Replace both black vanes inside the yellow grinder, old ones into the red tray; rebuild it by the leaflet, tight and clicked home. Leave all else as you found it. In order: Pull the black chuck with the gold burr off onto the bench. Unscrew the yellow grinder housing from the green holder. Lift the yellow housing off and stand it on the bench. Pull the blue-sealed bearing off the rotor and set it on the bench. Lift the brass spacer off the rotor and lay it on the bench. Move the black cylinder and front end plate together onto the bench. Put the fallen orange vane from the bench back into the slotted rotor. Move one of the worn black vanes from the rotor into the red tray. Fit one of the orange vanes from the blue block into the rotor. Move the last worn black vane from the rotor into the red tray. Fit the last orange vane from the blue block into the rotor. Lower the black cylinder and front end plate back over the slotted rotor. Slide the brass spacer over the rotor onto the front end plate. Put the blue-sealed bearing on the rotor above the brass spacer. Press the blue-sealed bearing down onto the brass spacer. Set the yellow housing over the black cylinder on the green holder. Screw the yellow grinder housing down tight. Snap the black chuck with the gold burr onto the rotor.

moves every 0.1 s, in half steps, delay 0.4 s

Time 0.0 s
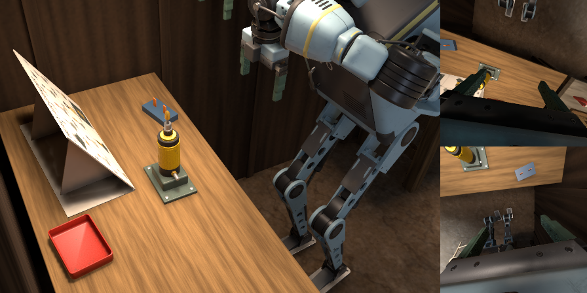C543 R505675571501600500442500582110e520617647 L533683498500600500558500418110e592640450

hold
B501501500
B505505501
B510511502
B515517503
B520522505
B524526506
B527529506
B529532506
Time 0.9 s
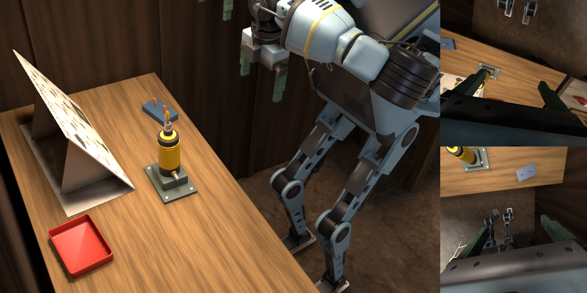C543 R504675569501600500442501582110e519617644 L533682496500600500558500418110e592640447

B531534507
B532536507
B533537507
B534537507
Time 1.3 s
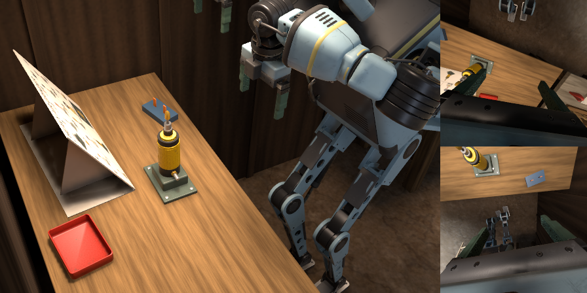C543 R502675552501600500441500581110e516617628 L532682479500600500559500419110e592640432

B533536507
B530533507
B528530507
B525527506
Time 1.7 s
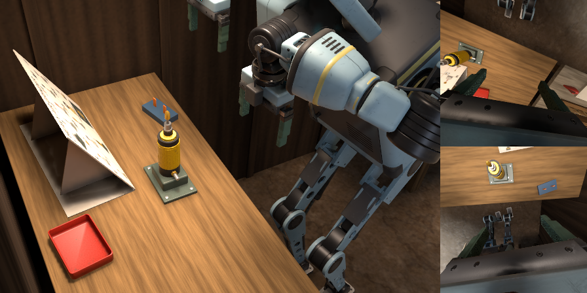C543 R500675529501600500439500579110e513617606 L531682457500600500561500421110e593640411

B521524504
B517519503
B513514503
B508509502
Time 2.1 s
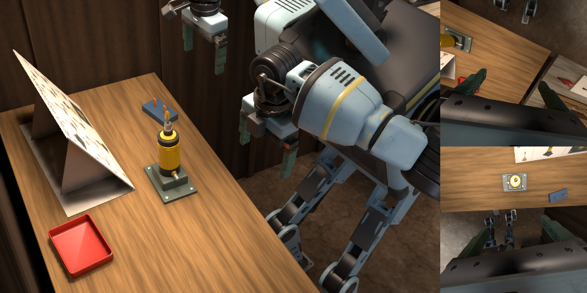C543 R499675506501600500438500578110e509617583 L531683435500600500563500422110e593640391

hold
hold
hold
R484508509500534500500e487514506 L497504507500534506500
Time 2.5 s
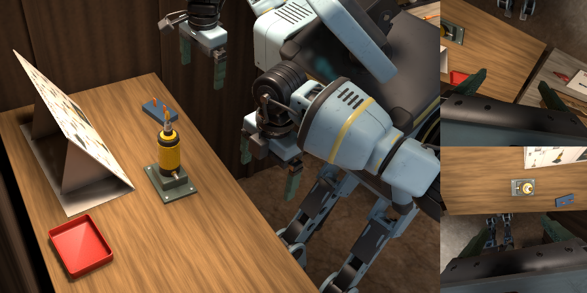C543 R498675493501600500437500577110e508617571 L531683422500600500564500423110e594640379

R465518512500570500500e489514511 L493512512501568513500
R445532520500590500500e495510513 L489520524500588517500
R436544527499598502460e488518515 L489524534494596521460
R436560527499598502460e483522511 L488530542489600522460
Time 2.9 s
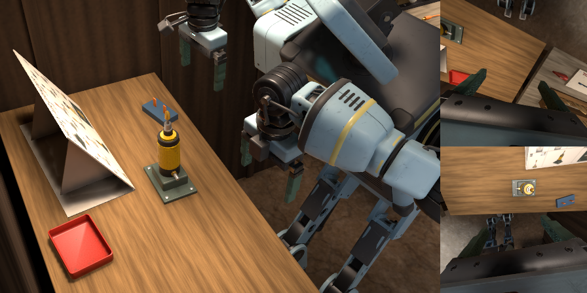C543 R498675493501600500437500577110e508617569 L532682422500600500564500423110e594640378

R444570523500588500460e489512502 L486532546487600523465
R457578516500572500460 L486534546485602522500
R473580509499554502500 L486534546481600523500
R488578504499532502500 L487534551475598525500e480526503
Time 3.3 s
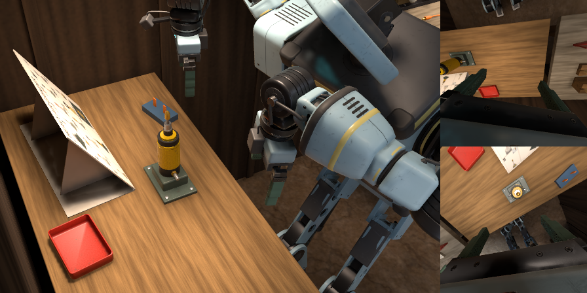C543 R488681497500600500493500600110e505620572 L530686427488599502508503400103e593645375

R495574502 L487534551473598526500e480520507
R497564501 L487534551469596525500e477520508
R501550498 L487534551467594526500e477518510
R501526498 L485534550463594529500e479514511
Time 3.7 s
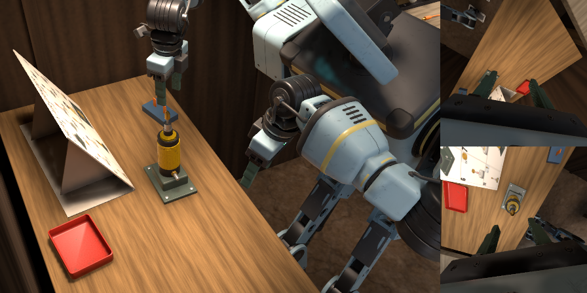C543 R478698500500600500547500588056e502622572 L527694436475597505438488423068e589653374

R502510501 L487536551459592529500
L488534549455590528500
L488532549452588529500
L486530546450586530500
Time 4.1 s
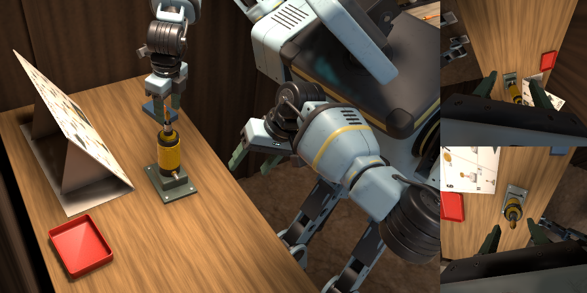C543 R478712501500600500551500586056e498625569 L524701448461592508409462487068e584657376

L487530544445584530500e476482529
L490526543443580532500
L491522539441576531500
L494516528446568529500
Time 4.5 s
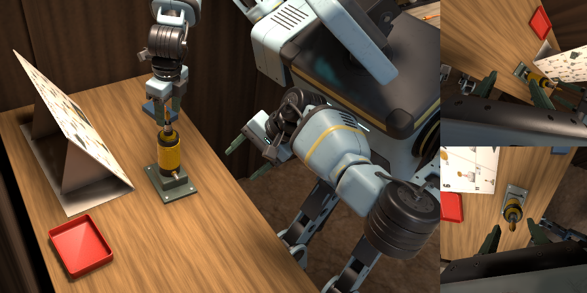C543 R478713501500600500551500586056e498625569 L521708458448584511435452559068e579659380

L494510517455554523500
L497504507473530513500
L499500502492510505500
L500500500
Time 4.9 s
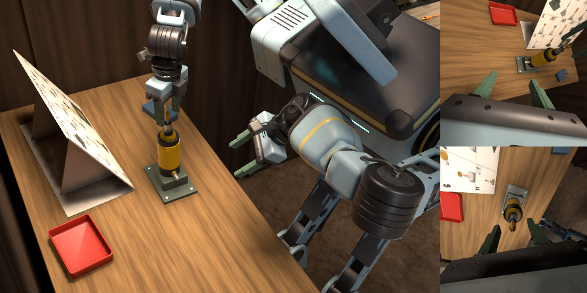C543 R478713501500600500551500586056e498626569 L519714468436576513494478597068e573655388

hold
L500500500
hold
R498500499
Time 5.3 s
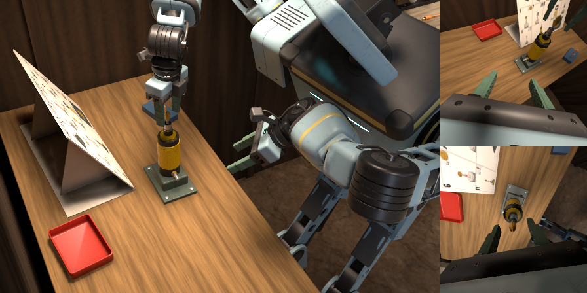C543 R478713501500600500551500586056e498626569 L518716470431571514521500598068e572651390

R499500497 L499498497
hold
hold
hold
R500516500
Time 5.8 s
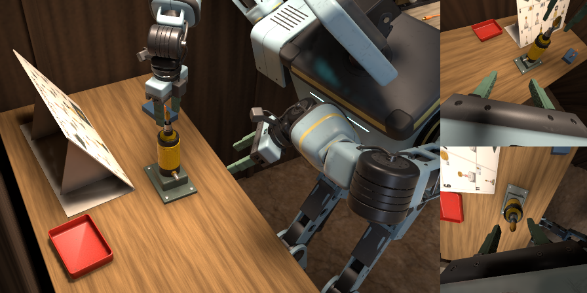C543 R478713501500600500551500586056e498626569 L518716470431571515520500598068e572652390

R497534501
R497544501
R500546500500500500488
R500538500
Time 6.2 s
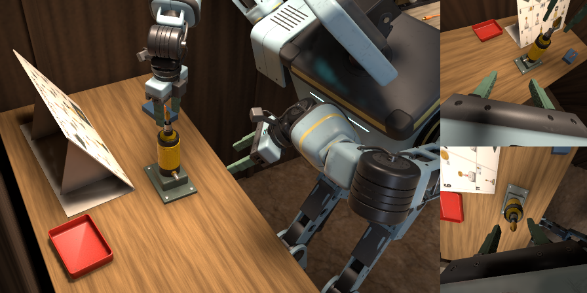C543 R478713500500600500551501586056e498626569 L518716470431571514520500598068e573652390

R500526500
R500514500
hold
hold
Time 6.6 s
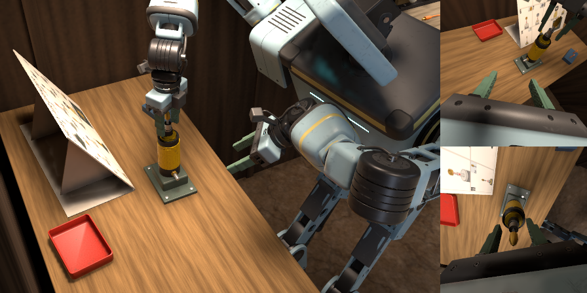C543 R478723501500600500551500586045e494628566 L518716470431571514520500598068e573652390

R500500500500500500460
R500500500500500500460
R500500500500500500460
hold
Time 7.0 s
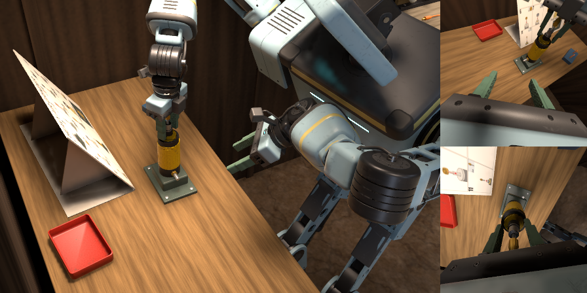C543 R478725501500600500551500586044e493629565 L518716470431571514520500598068e573652390

R500498500
R500492500e503490497
R500484500e507488498
R501478498e507492503
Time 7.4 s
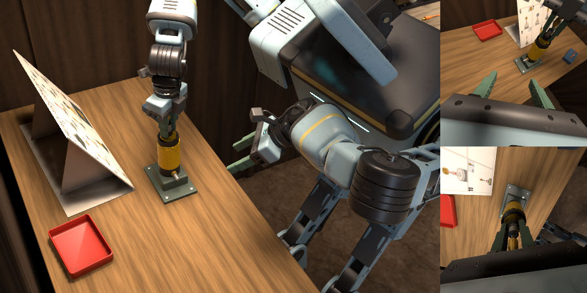C543 R478725501500600500551500586023e493629565 L518716470431571514520500598068e573652390

R502476501
R500474500
R500476500
R500484500
hold
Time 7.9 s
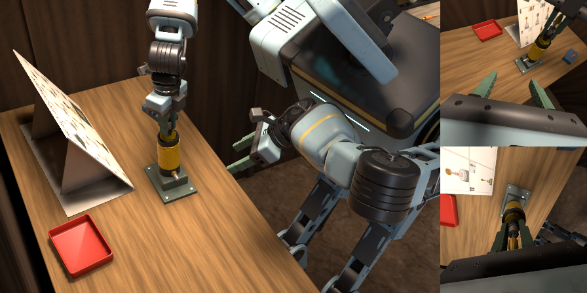C543 R478723501500600500551500586023e494627565 L518716470431571514520500598068e573651390

hold
hold
R503500514500528500500
R509502531500558500500e512506530
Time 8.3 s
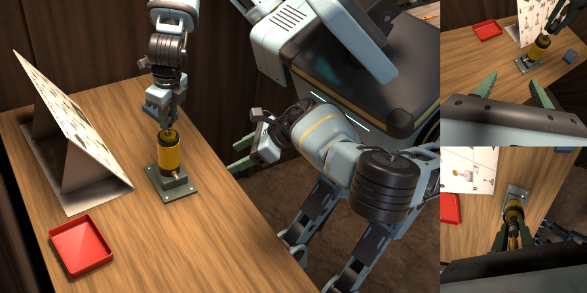C543 R478718501500600500551500586023e496626567 L518716470431571515520500598068e573651390

R517520551500578500500e515510544
R521544568500590500500e523504541
R524564576500594500500e524494526
R524576576500590500500e517492511
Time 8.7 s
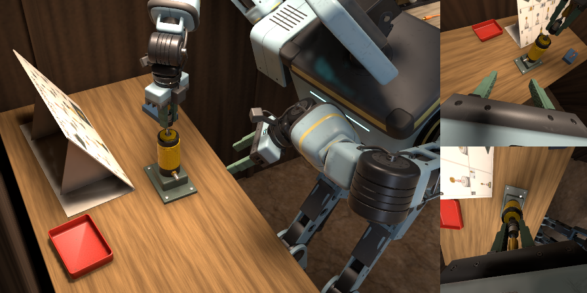C543 R478718503500600500562500578023e496626567 L518716470431571515520500598068e573651390

R521584568500584500500e500496494
R517590560502576501500e481506482
R513592550502564501500e464522476
R513594539499556502500e454542485
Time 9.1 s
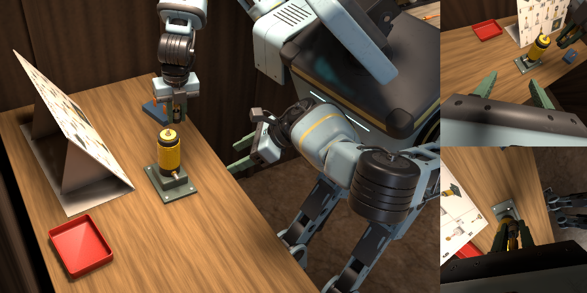C543 R483729517500600500597500524023e501627576 L518715470431571515520500598068e573651390

R509592527499546502500
R504590517499536502500
R501574509499524502500
R499554504499512502500
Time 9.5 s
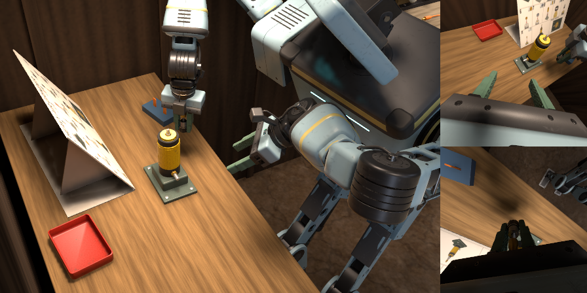C543 R487748530500600500596500471023e497628573 L518716470431571514520500598068e573651390

R497536501500504500500
R500522500e491524501
R500510500e495510496
R500506500
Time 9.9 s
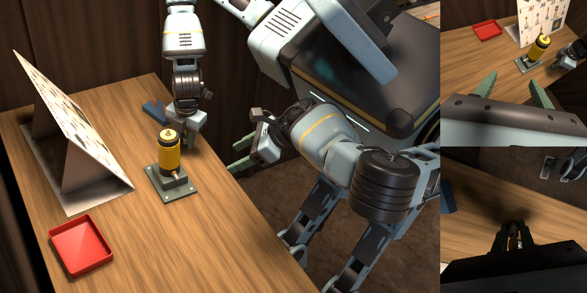C543 R488766533500600500586500450023e488646576 L518716470431571514520500598068e573651390

hold
hold
R500506500500500500514
hold
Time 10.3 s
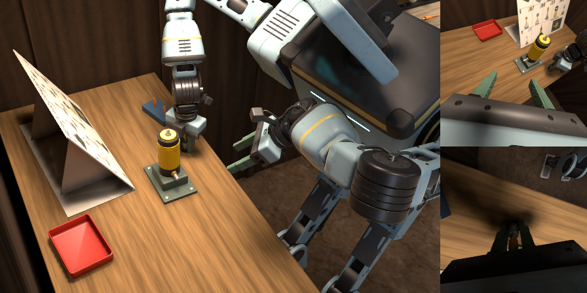C543 R488770533500600500586500449023e486651577 L518716470431571514520500598068e573651390

hold
hold
R501490498
R503468499
R502436501e527426485
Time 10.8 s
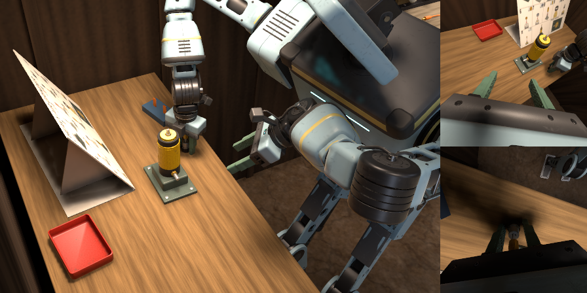C543 R488770533500600500586500449037e485652577 L518716470431571515520500598068e573651390

R502406501e546392475
R501390498500510500539e568388485
R498390493500530500500e578422521
R498396484501552498500e571454538
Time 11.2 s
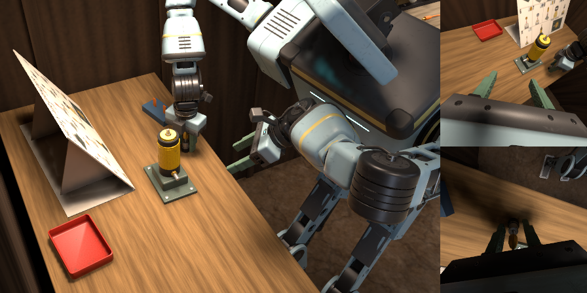C543 R488766533500600500586500449037e487649577 L518716470431571514520500598068e573651390

R495402474499568497500e557474537
R488410463498584499500e537488527
R486420452500594500500e515496510
R486432447501600498500e500492489
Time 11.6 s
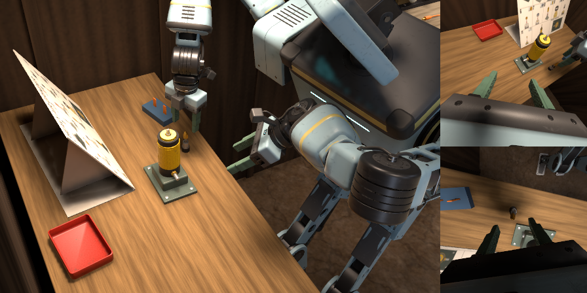C543 R487743532499600500577500437068e500628576 L518716469431571515520500598068e573651390

R484448447499600497500e493482467
R482460446498600499500e489480457
R482472446500598500500e484484453
R484482447500598500500e482482446
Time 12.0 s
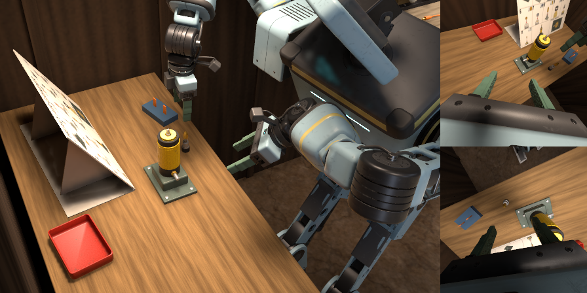C543 R485724524500600500525500403076e509624582 L518716470431571515520500598068e573651390

R484492447500600500500e476490450
R485504451497600501500e464514467
R485524460497596501500e453534482
R488542470498584499500e456532476
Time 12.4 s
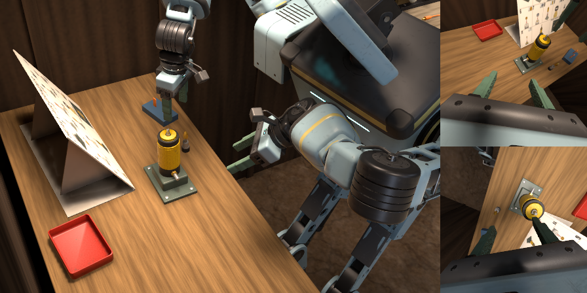C543 R481716512500600500452500412076e507620573 L518716470431571514520500598068e573651390

R492566482500556500500e454536474
R497576492499526502500e461532474
R501568498
R500546500
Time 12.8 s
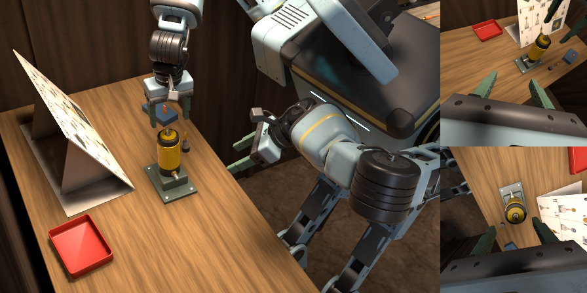C543 R478719502500600500406500466076e500621565 L518716470431571514520500598068e573651390

R499524502
hold
hold
R502500501
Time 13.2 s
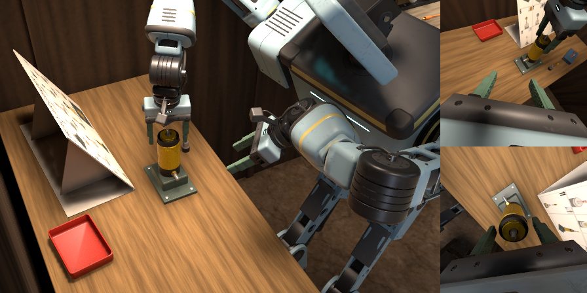C543 R478733500500600500401500484076e491628559 L518716470431571514520500598068e573651390

R501500503500500500460
R499500502500500500460
R499500502500500500460
R500500500500500500490
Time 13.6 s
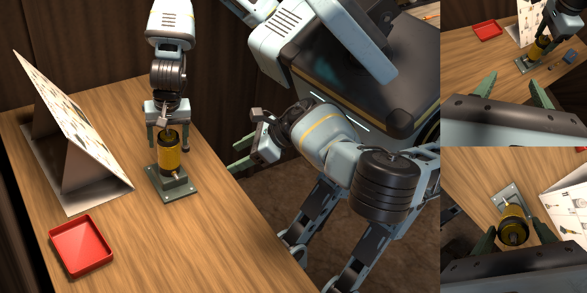C543 R478735501500600500401500483076e490628557 L518716470431571514520500598068e573651390

R500500500500492500490
R500500500500450500490
R500500500502406501500
R499500502502382501500
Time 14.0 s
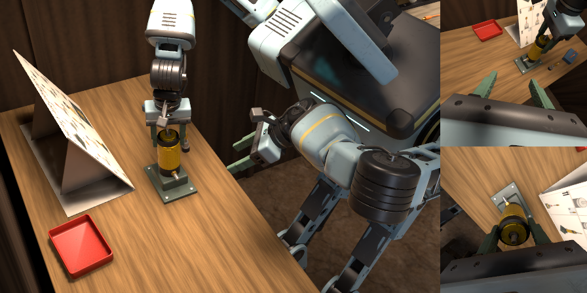C543 R478735501500600500401500483059e490628558 L518716470431571514520500598068e573651390

R499500502501380498500
R499500502503380499500
R499500502503380499500
R499500502502382501500
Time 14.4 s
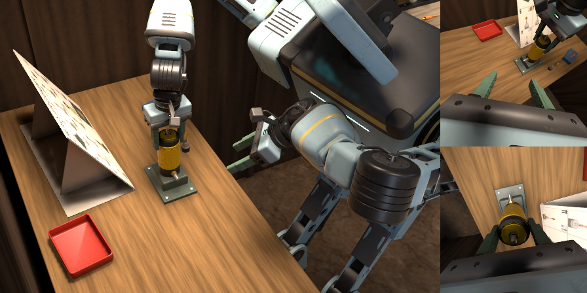C543 R478735501500600500419500441059e489631560 L518716470431571515520500598068e573651390

R499500502502382501500
R499500502502380501500e491528512
R499500502504380501500
R499500504504382501500
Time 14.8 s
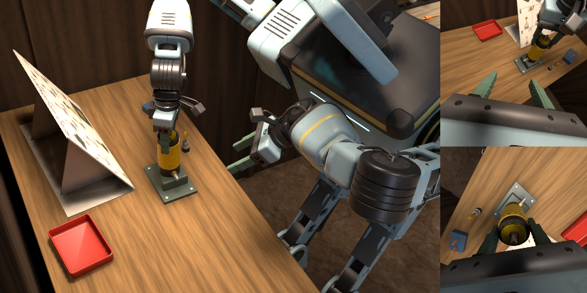C543 R478735501500600499495499400059e487637565 L518716470431571515520500598068e573651390

R499500504504380501500
R499502504504380501500
R499502504503380503500
R499502504503380503500
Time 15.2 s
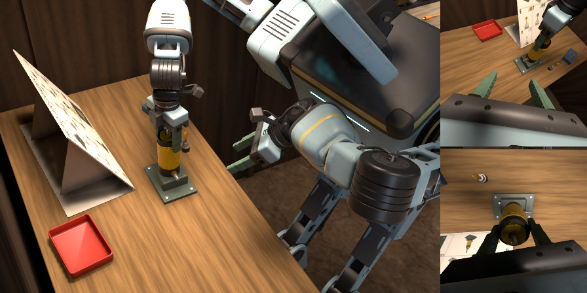C543 R478735501501600499575499434059e485643569 L518716470431571515520500598068e573651390

R499502504503380503500
R499502504501380503500e497516507
R497502503501380503500
R497502503501380503500
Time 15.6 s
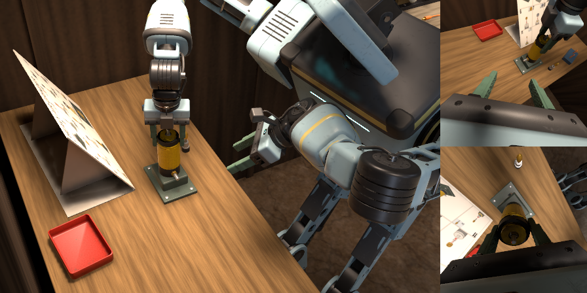C543 R478735501501600499599499516059e484646570 L518716470431571515520500598068e573651390

R497502503499380502500
R497502503500380500500
R497502503502380501500
R497502503502382501500e497514507
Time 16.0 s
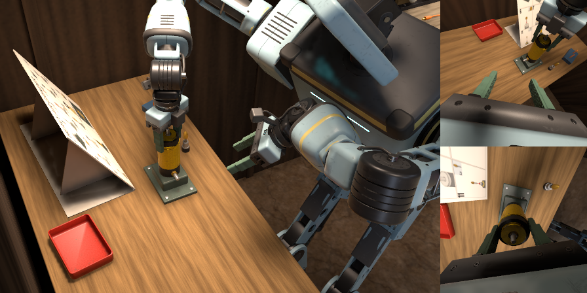C543 R478735501501600500549500587059e484648571 L518716470431571515520500598068e573651390

R497502503502380501500
R497502503502382501500
R497502503502390501500
R497502503502428501500
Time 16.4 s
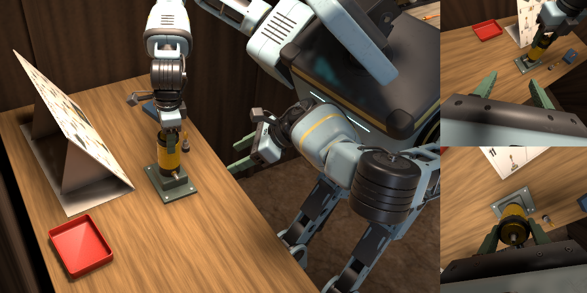C543 R478735501500600500463500593059e483650572 L518716470431571515520500598068e573651390

hold
hold
hold
R497502503502500501513
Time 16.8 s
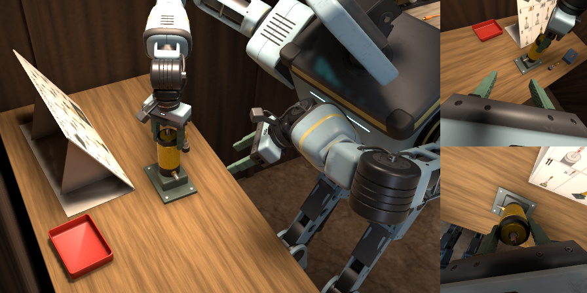C543 R478735501501600499407501536059e483653574 L518716470431571515520500598068e573651390

hold
hold
hold
R503500499499526502500
R503500499499572502500
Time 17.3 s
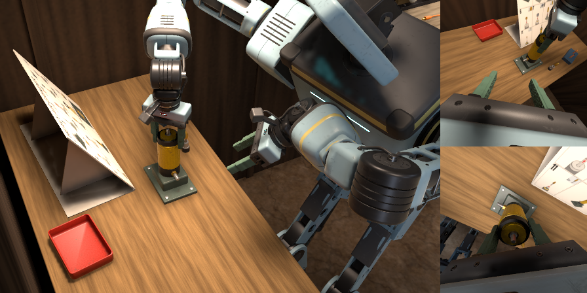C543 R478735501501600499405501531060e483653574 L518716470431571515520500598068e573651390

R500500500500604500500
R500500500498614499500e501496498
R500500500498614499500
R500500500500614500500
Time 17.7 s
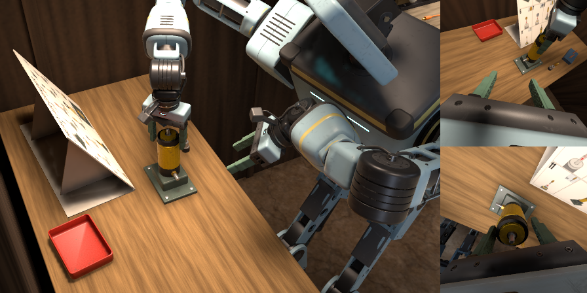C543 R478735501500600500408500538072e483652573 L518716470431571515520500598068e573651390

R500500500500614500500
R501500498497614501500e501496496
R500500500497614501500
R500500500500618500500
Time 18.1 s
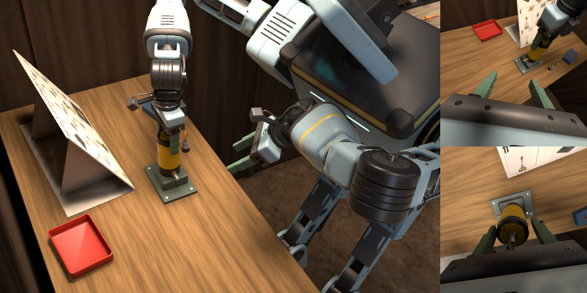C543 R478735501500600500464500593072e483651573 L518716470431571514520500598068e573651390

R500500500500620500500
R500500500499620502500
R500500500497620501500e503492499
R500500500498622499500
